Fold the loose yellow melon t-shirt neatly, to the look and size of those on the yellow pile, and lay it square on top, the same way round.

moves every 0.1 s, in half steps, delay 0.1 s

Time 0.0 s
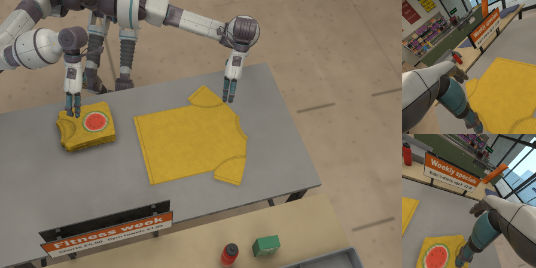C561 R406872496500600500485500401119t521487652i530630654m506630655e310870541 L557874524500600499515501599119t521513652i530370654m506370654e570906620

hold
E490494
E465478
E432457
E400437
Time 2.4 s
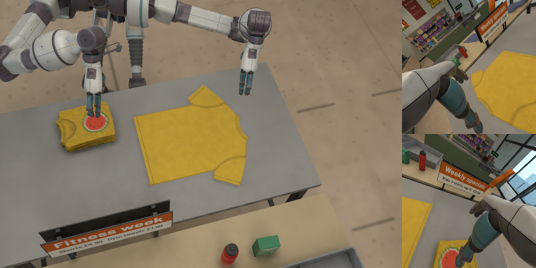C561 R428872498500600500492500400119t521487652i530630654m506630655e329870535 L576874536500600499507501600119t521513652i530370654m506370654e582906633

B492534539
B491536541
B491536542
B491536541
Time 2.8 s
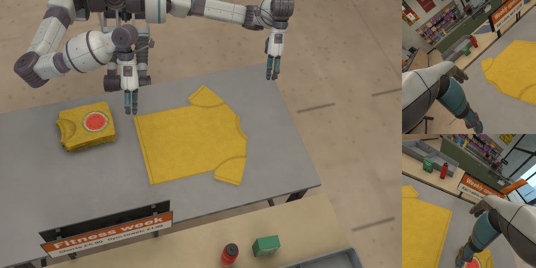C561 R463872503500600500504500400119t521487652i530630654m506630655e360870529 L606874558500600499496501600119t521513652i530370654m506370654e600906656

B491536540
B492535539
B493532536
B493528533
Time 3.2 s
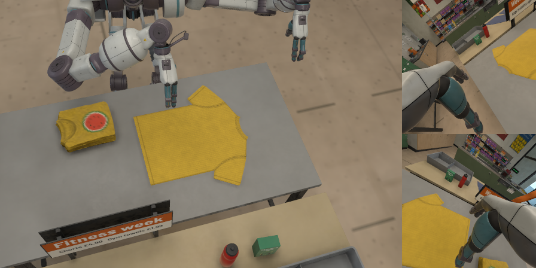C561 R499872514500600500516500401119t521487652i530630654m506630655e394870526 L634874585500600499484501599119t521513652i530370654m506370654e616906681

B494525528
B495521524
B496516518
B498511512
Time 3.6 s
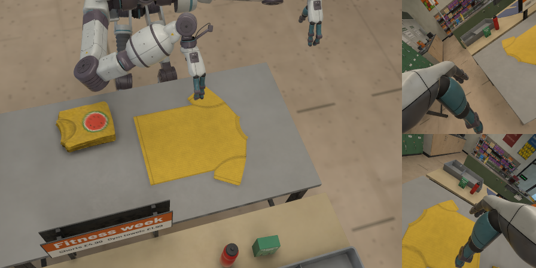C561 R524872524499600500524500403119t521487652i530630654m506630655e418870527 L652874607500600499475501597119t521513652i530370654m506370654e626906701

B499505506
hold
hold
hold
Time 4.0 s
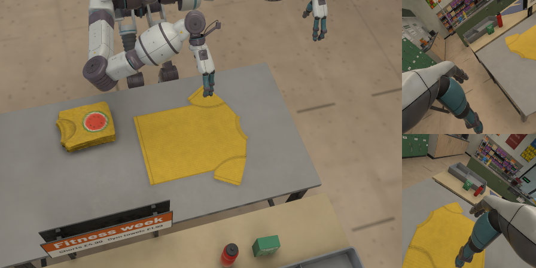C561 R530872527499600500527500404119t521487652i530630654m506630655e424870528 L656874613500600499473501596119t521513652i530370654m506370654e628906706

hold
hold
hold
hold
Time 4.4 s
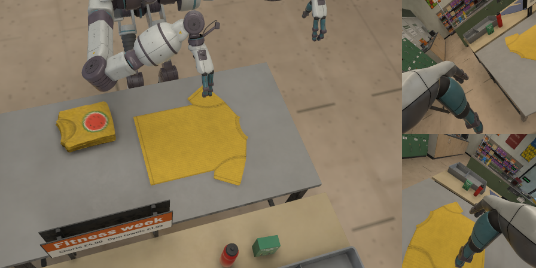C561 R530872527500600500527500404119t521487652i530630654m506630655e424870528 L656874613500600499473501596119t521513652i530370654m506370654e628906706

hold
hold
R500502500 L500502500
Re497496500 Le497498503
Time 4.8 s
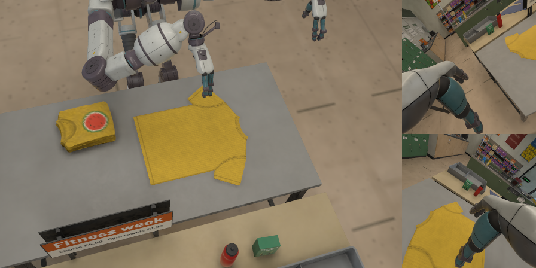C561 R530872527500600500527500404119t521487652i530630654m506630655e424870528 L656874613500600499473501596119t521514652i530370654m506370654e628906706

Re496494502 Le496496504
R500500500e495492503 L500500500e495496503
Re493492505 Le493496505
Re492488503 Le492494506
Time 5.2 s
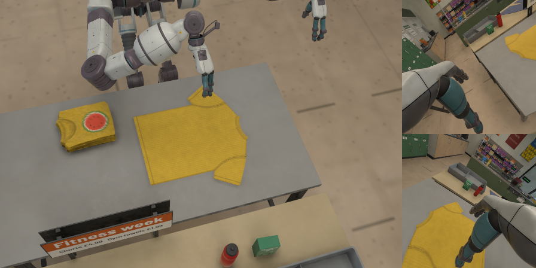C561 R530873527500600500527500404119t521487652i530630654m506630655e423869528 L656874613500600499473501596119t521513652i530370654m506370654e627905707

Re492488503 Le492494506
Re490486505 Le492494506
Re490484505 L500502500e489492506
Re489484506 Le488492508
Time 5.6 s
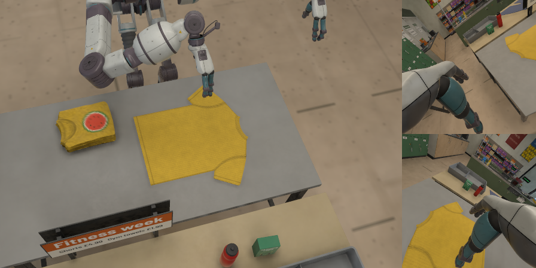C561 R530873527500600500527500404119t521487652i530630654m506630655e421866529 L656874613500600499473501596119t521513652i530370654m506370654e626904708

R500502500e489482506 Le488492508
Re489482506 Le489490506
Re490482505 Le488490505
Re489482506 Le486490506
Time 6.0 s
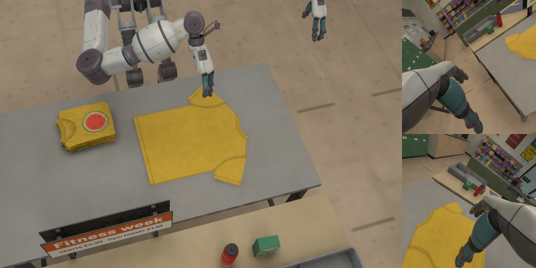C561 R530873527500600500527500404119t521487652i530630654m506630655e419862530 L656874613500600499473501596119t521513652i530370654m506370654e623902710

Re489480506 Le486490506
Re489480506 Le486490506
Re489480506 Le486490506
Re491480508 Le486488506
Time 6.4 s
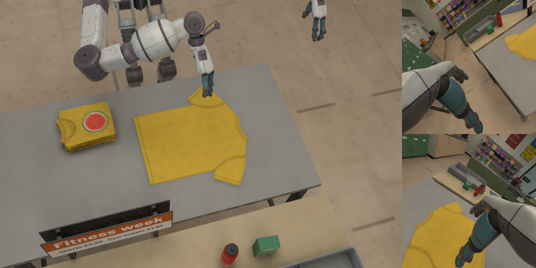C561 R529873527500600500527500404119t521487652i530630654m506630655e417858531 L656874613500600499473501596119t521513652i530370654m506370654e620900711

Re491478508 Le485488505
Re489476509 Le485488505
Re489474509 Le483486507
R500498500e492476509 L499500501e485488505
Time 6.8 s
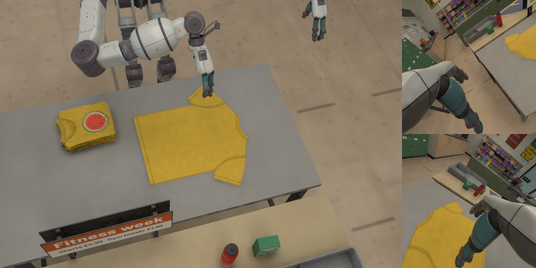C561 R530873527499600500527500404119t521487652i530630654m506630655e415853533 L656874613500600499473501596119t521513652i530370654m506370654e617897712

Re493480507 Le488488505
Re495486506 L500500500e490492502
R501498499e495488506 Le493492502
Re496490504 L500498500
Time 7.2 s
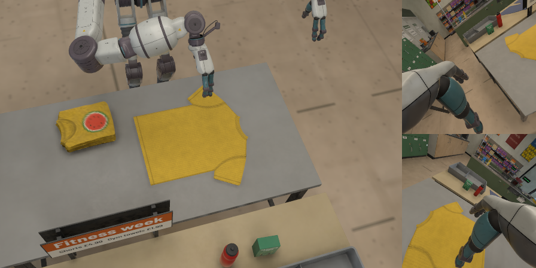C561 R530873527499600500527500404119t521487652i530630654m506630655e413849535 L656874613500600499473501596119t521513652i530370654m506370654e614895713

R500496500
hold
hold
R500498500
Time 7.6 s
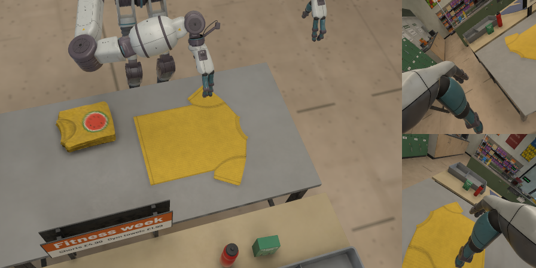C561 R530873527500600500527500404119t521487652i530630654m506630655e413848535 L656874613500600499473501596119t521514652i530370654m506370654e613894714

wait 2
E499502
E484517
E456544
E426574
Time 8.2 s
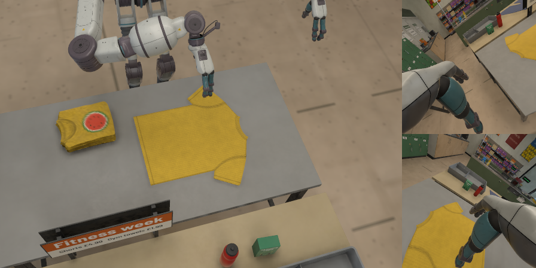C561 R530873527500600500527500404119t521487652i530630654m506630655e412848535 L656874613500600499473501596119t521514652i530370654m506370654e613894714

E410590
E416584
E442558
hold
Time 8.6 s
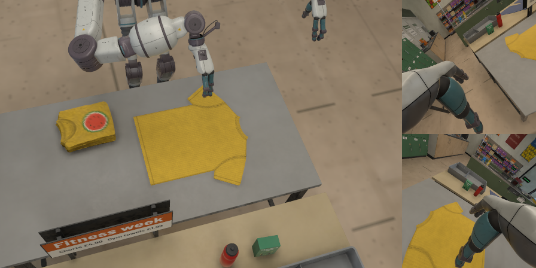C561 R530873527500600500527500404119t521487652i530630654m506630655e412848535 L656874613500600499473501596119t521513652i530370654m506370654e613894714

hold
hold
hold
hold
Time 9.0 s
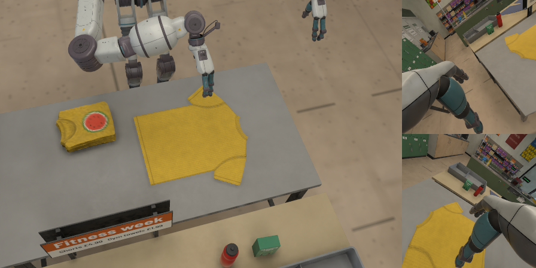C561 R530872527500600500527500404119t521487652i530630654m506630655e412848535 L656874613500600499473501596119t521513652i530370654m506370654e613894714

hold
R495502490t500501500i500499500m500499500 L492500483t500499500i500501500m500501500
R489506482t500504501i500496501m500495500 L482502468t500496501i500504501m500505500
R484508475t500508501i500492501m500492500 L477504458t500492501i500507501m500508500
R482508474t500510501i500490501m500490500 L474504453t500490501i500510501m500510500
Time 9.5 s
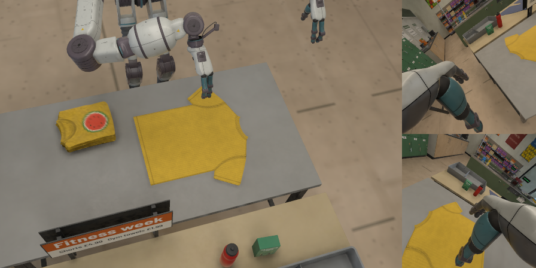C561 R528873524500600500527500404118t521489653i530627654m506627654e411848535 L653874609500600499473501596117t522511653i530373654m506373654e614893713

R481508472t500511500i500490500m500489500 L473504450t500489500i500511500m500511500
R481508472t500510500i500490500m500489500 L473504449t500490500i500510500m500511500
R480510469t500510500i500490500m500489500 L470506446t500490500i500510500m500511500
R478510467t500511500i500490500m500489500e470500502 L469506441t500489500i500510500m500511500
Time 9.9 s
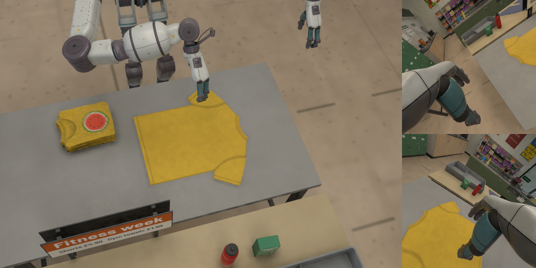C561 R524875518499600500527501404091t522502653i530613655m506614654e406849536 L648875598500600500473500596090t522498653i530387655m506386654e617889710

R477512464t500512500i500489500m500489500e470500502 L468508439t500488500i500511500m500511500
R475512464t500511500i500490500m500489500e468504503 L464506436t500489500i500510500m500511500
R475516464t500510500i500489500m500489500 L463508433t500490500i500510500m500511500
R474514461t500509500i500489500m500489500 L464506429t500491500i500511500m500511500
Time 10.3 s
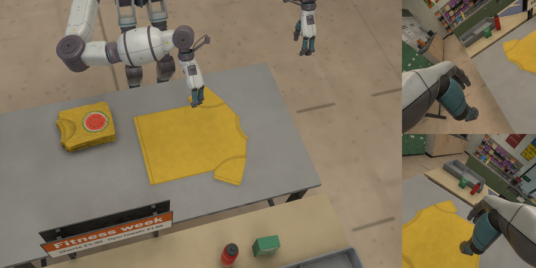C561 R519878511499600500527501404064t522516653i530600655m506600655e400850536 L640877584500600500473500596063t522484653i530400655m506400655e621883705

R474516459t500509500i500495500m500495500 L461510426t500491500i500505500m500505500
R473514457t500502500i500495500m500495500 L460510424t500498500i500505500m500505500e516476453
R473516457t500502500 L458510421t500498500i500503500e511490441
R473518457t500499500m500499500 L459512419t500501500i500502500m500501500e503510426
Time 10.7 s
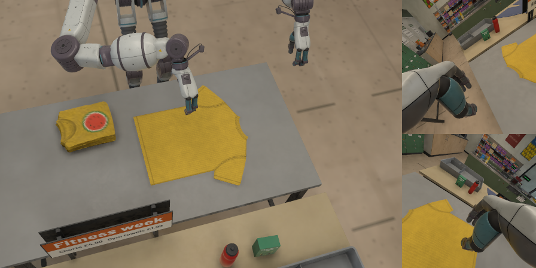C561 R513881502499600501527501404047t522524653i530591655m506591655e395852537 L632879569500600500473500596047t522476653i530409655m506409654e625875697

R471520456t500506499i500495499m500498499 L457514417t500494499i500505499m500501499e493530415
R473520457t500501500i500499500m500499500 L455514416t500499500i500501500m500501500
R473522457t500501500i500499500 L455516416t500499500i500501500m500501500
R472522454t500500501i500502500 L455518416t500495499i500503499m500502500
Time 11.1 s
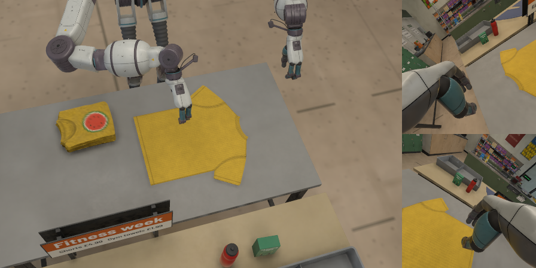C561 R507886493499600501527501404042t522526653i530588655m506589654e389854538 L622882551500600500473500596042t522474653i530412655m506411654e624879680

R471524456t500501500e476506505 L456520414t500499500i500499500m500500501
R473526457e476504505 L456522414m500499500
R473528457 L455524416m500499500
R475528457 L455524416
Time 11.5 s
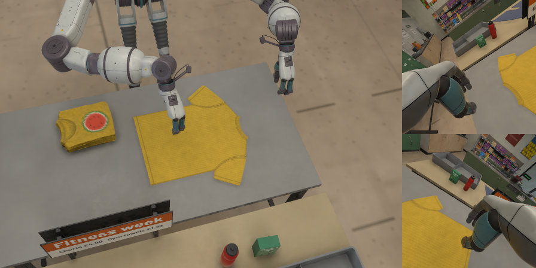C561 R501891483499600501527501404042t522527653i530589654m506589654e385855539 L613886533500600500473500596041t522473653i530411655m506411655e619886660

R475530457 L457528417
R477530458 L459530417
R476532460499500498500 L459532417
R478534462 L461534420
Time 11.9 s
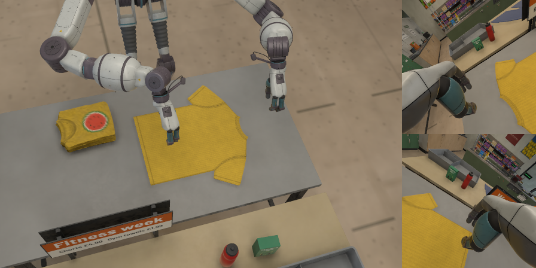C561 R496897474499600501527501404042t522527653i530589654m506589654e382858540 L604892515500600500473500596042t522473653i530411655m506410654e612890643

R479536463 L460538422501500498500
R481536463 L462540422
R481538465e493508504 L465540425498500499500
R482540468 L467544428
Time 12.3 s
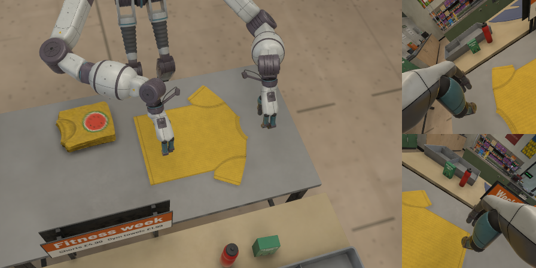C561 R491905466500600501527501404042t522527653i530589654m506589654e381861541 L595900498500600501473499596042t522473653i530411655m506410654e603892628

R484540470 L468544430
R487542473 L469546433
R487542471 L471548435
R487540471 L470548437
